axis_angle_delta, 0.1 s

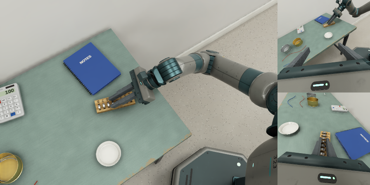R 624 -220 31, 72 37 -59, 45 -89 0, 19. L 549 243 209, 29 -75 -60, -95 -30 -9, 128. Camera 469 102 896, 7 -40 -91, -98 -19 1

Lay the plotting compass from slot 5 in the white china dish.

right position: 0.0 0.0 0.3; gripper: 1.8
left position: 0.0 0.0 0.0; rotation: 0.43 -0.90 0.05 0.1
